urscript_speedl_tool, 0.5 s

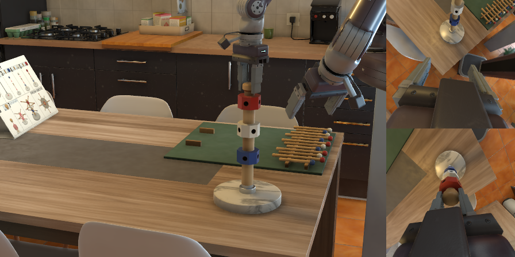R 156 361 1608, 0 100 0, 65 0 -76, 38. L 269 347 1310, -22 79 58, 94 0 35, 94. Base. Camera 1445, 0 29 96, 100 1 0

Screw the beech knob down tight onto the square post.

speedl(in_tool([-0.001, 0.001, 0.000, 0.00, 0.00, -0.14]), a=5) # right
rq_move(106) # right
speedl(in_tool([0.000, 0.000, 0.000, 0.00, 0.00, 0.00]), a=5) # left
rq_move(0) # left
set_base([0.000, 0.000, 0.000])
